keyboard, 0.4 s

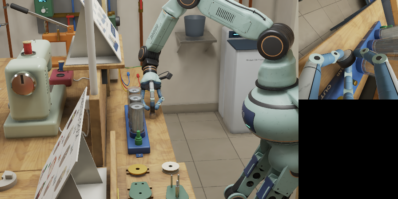R 0 719 1728, 5 64 -76, -84 -39 -38, 25, tips 0 -19 147, 19 11 148, -17 10 147. Base. Camera 747, -1 37 93, 100 2 0

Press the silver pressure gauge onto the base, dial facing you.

> x20 thumb 0 5 -4 index -8 -5 -6 middle 8 -5 -6
